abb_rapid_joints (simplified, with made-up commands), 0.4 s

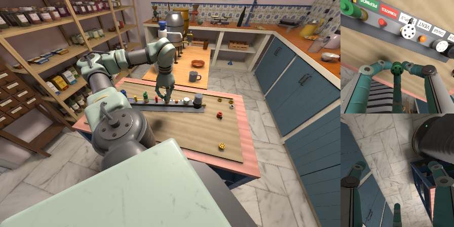R joints 109 69 -86 112 -127 137 83, 396 -381 268, 0 0 -100, 0 100 0, 142, tips 0 -82 147, 71 41 147, -71 41 147. L joints 97 100 -89 120 -128 121 -3, 280 513 159, 0 -1 -100, 95 31 0, 25, tips 0 20 146, 18 -10 146, -19 -11 146. Torso joints 356. Base. Head 61 48. Camera 62 70 570, 32 59 -74, 87 -48 0
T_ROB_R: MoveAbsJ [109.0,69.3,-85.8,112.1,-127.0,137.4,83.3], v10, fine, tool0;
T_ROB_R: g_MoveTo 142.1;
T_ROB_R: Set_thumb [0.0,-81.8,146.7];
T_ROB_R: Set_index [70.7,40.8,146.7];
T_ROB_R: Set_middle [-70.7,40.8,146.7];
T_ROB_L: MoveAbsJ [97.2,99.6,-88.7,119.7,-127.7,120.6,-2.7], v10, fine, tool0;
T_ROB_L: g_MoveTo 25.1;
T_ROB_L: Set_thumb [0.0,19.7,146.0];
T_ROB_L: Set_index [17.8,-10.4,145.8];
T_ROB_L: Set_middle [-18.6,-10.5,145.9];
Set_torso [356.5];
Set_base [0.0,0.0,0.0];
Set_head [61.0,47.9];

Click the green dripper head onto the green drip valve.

T_ROB_R: MoveAbsJ [108.8,69.4,-85.8,112.1,-127.0,137.2,83.4], v10, fine, tool0;
T_ROB_L: MoveAbsJ [95.2,107.5,-83.1,105.9,-133.2,127.4,-33.2], v300, fine, tool0;
T_ROB_L: g_MoveTo 10.4;
T_ROB_L: Set_thumb [0.0,13.1,143.2];
T_ROB_L: Set_index [9.4,-4.8,141.4];
T_ROB_L: Set_middle [-10.4,-5.9,142.2];
Set_torso [357.6];
Set_base [-0.1,0.1,0.0];
